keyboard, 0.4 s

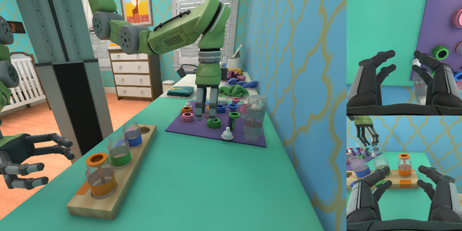R -273 226 292, 98 14 -15, -15 0 -99, 61, tips 18 -38 147, 18 38 147, -18 38 147, -18 -38 147. L 95 201 465, 0 100 -1, 29 1 96, 39, tips 19 28 147, 18 -27 147, -18 -27 147, -18 27 147. Base. Camera 322, -2 40 92, 100 5 0

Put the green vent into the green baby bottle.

L> d72 f9 w52 e8
